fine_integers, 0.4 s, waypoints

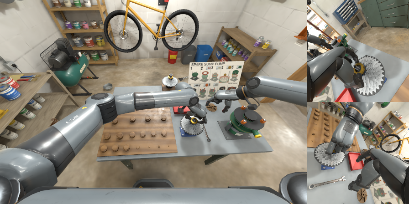R 504 -357 208, 0 -1 -100, 61 80 -1, 50, tips 16 1 124, 28 91 125, 6 44 75, -13 40 66. L 448 -237 150, 0 1 -100, 29 96 1, 20, tips 16 -21 108, 26 -70 109, 6 -45 64, -14 -43 57. Base. Head 0 50. Camera 127 0 707, 64 0 -77, 0 -100 0
50363,-35743,20786,-10056,-29761,131,4988,1644,122,12386,2761,9121,12509,560,4399,7473,-1312,4033,6637,44778,-23683,15048,4576,31054,198,1962,1632,-2133,10846,2607,-6996,10913,560,-4495,6374,-1357,-4297,5659,0,0,0,-10,8800

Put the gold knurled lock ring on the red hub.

50364,-35740,20791,-10096,-29718,94,4973,1656,190,12391,2754,9140,12508,560,4400,7484,-1318,4032,6647,44778,-23683,15448,569,31391,104,434,1745,-3068,10608,2511,-6039,10505,560,-4497,6365,-1341,-4253,5696,19,4,3,-26,8798
